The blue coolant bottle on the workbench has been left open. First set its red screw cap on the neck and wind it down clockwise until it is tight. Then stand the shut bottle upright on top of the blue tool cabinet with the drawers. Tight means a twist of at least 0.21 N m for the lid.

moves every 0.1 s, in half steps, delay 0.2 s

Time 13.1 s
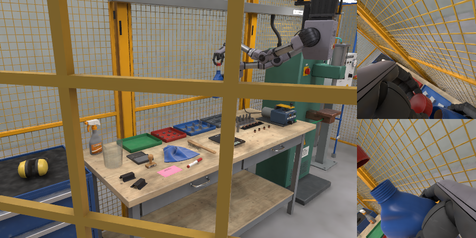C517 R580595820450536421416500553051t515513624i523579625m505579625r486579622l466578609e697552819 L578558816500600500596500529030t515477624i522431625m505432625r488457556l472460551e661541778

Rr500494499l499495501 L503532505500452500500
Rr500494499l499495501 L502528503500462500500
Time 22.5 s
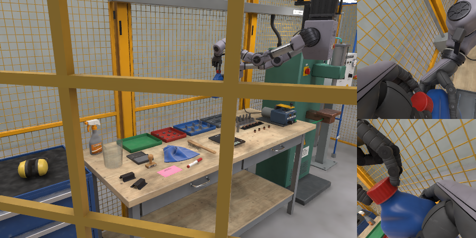C517 R579595820449536422416499555051t515513624i523579625m505579625r486579622l466577609e697553818 L579573818500600500496500400030t522476624i523430625m505433625r488458556l472460551e644544759

Rt505544486i499480496r499496500l497496500 L502498499500504500500t497478493i499512497m500510496
Ri499480496r499496500l497496500 Lt501500500i500501500m500501500
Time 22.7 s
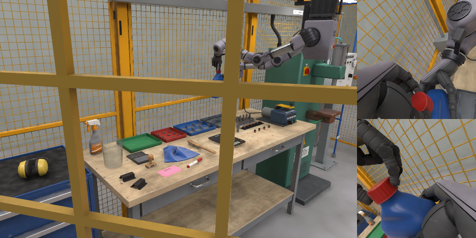C517 R579595820449536422416499555051t515513624i523579625m505579625r486579621l466577609e697553818 L579573818500600500496500400030t521476624i523430625m505432625r488458556l472460551e644544759

Ri499480496r499495499l497496500 L501496502t500501500i500499500m500499500
Rt505543486i500480497m500489498r499495499l497496500
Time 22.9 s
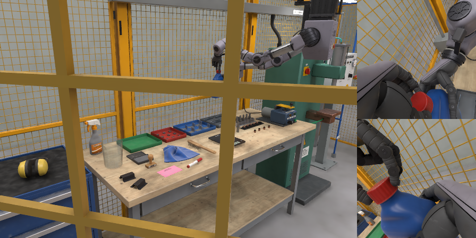C517 R579595820449536422416499555051t515513624i523579625m505579625r486579622l466577609e697553818 L579573818500600500496500400030t522476624i523429625m505432625r488458556l472460551e644544759

Ri500480497r499495499l497496500 Lt498500500m500499500
Ri499480496r499495500l497496500 Lt499500500i500499500m500499500
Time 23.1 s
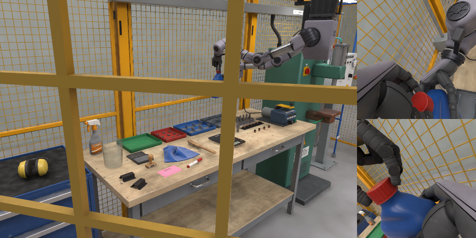C517 R580595820449536422416499554051t515513624i523579625m505579625r486579622l466578609e697553818 L579573818499600500495500400033t524478624i523428625m505432625r488458556l472460551e644544759

Rt505544486i499479496m500488498r499495500l497495500 L499492498t499504500i500495500m500495500
Rt505544485i499478495r499495499l497495500 L499478498t496508500i501492500m500490500r500502505l500501504
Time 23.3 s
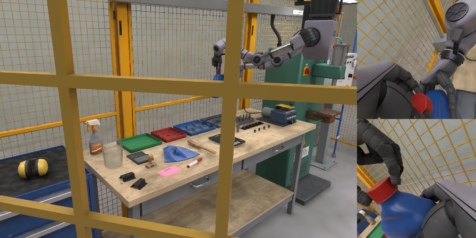C517 R580595820450536421416500554051t515513624i523579626m505579625r486579621l465578609e697552819 L579573818500600500495500400035t522479624i523428625m505430625r488458556l472460551e644544759

Ri499478496m500487497r499495499l497495500 L499458498503498501500t495507500m500492500r500501505l501503505
Ri499479496r499495499l497495501 L502438496506498501500t495503500i500498500m500496500r500501505l501502506
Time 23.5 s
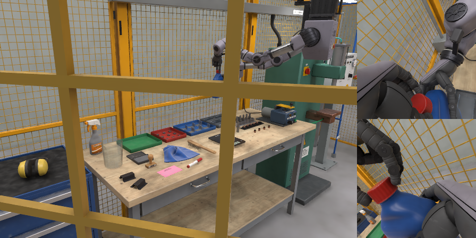C517 R580595820450536421416500554051t515513624i523579626m505579625r486579622l465578609e697552819 L579572818500600500494500400037t522480624i523427625m505429625r488458556l472460551e644544759

Ri499479496r499495499l497495501 L515434479507498503500r500501505l500501504
Ri499479495r499495499l497495500 L537440453507498503500t498499500r500501505l500500503
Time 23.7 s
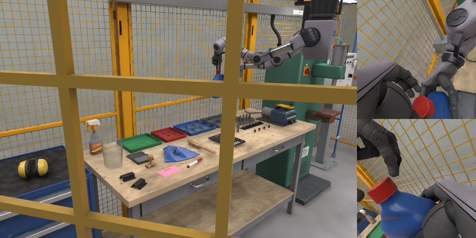C517 R580595820450536421416500554051t515513624i523579626m505579625r486579622l466578609e697552819 L579568818500600501495501400049t519485624i523421625m505422625r488459560l473461554e643543759

Ri499479496r499495500l496497500 L556460431507498500500l500500502
Ri499479496r499495500l496497500 L565476419507498500500
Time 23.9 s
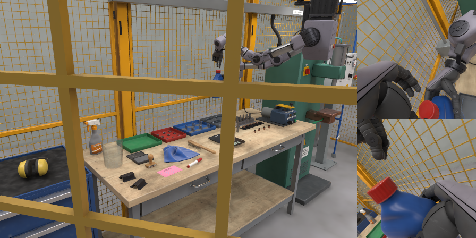C517 R580595820450536421415500553051t515513624i523579626m505579625r486579621l465578609e697552819 L580561817498600504496504400050t516486624i523421625m505421625r489459562l473462557e643544758

Ri499479496m500488497r499495500l496496500 L561488421507498500500l500500501
Ri499479496r499495499l496496500 L552492436506500498500
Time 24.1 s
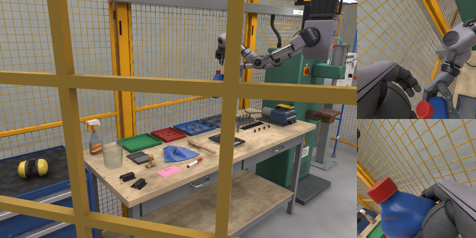C517 R580595820450536421415500553051t515513624i523579625m505579625r486579621l465578609e697552819 L586556810497600506496506400049t515485624i523422625m505421625r489460565l473462558e645551754

Ri499479496r499495499l496496500 L538494452504500500500
Ri499479496r499495499l496495500 L526496467
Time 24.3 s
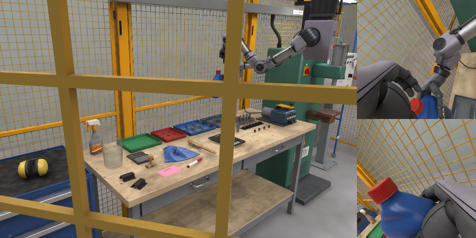C517 R580595820450536421415500553051t515513624i523579626m505579625r486579622l465578609e697552819 L592555801496599509497509400049t515485624i523422625m505421625r489460566l473462559e647559748

Rt506544485i499479496r499495499l496495500 L516500480
Ri499479496r499495499l496495501 L507500493
